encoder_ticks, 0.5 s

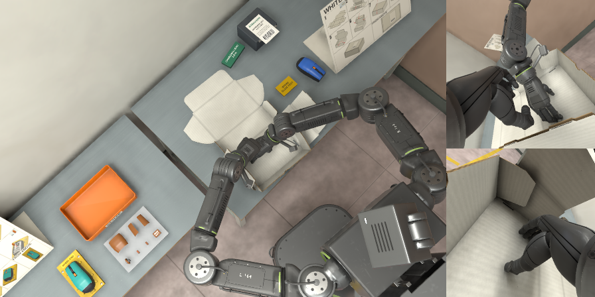R joints 70 24 -95 85 88 -41 -26, 497 27 14, 0 1 -100, 16 99 1, 61, tips 13 2 105, 18 77 106, 4 75 105, -10 76 102, -23 78 91. L joints 81 48 -88 107 100 -42 -31, 496 64 166, 12 -15 -98, -17 97 -17, 25, tips 14 -13 90, 14 -66 91, 5 -36 62, -9 -34 56, -18 -33 50. Torso joints 714. Base. Camera 214 311 1540, 25 -12 -96, -63 -77 -7
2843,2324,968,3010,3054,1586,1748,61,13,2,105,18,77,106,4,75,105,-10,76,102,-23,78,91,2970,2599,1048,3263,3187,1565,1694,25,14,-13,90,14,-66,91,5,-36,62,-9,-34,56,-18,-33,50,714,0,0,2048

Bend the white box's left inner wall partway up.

2831,2320,965,2996,3056,1591,1735,47,12,8,105,18,75,105,4,74,105,-10,76,102,-23,77,91,2978,2601,1060,3259,3206,1546,1690,25,13,-13,91,13,-66,91,5,-36,63,-8,-34,56,-18,-33,50,714,0,0,2048
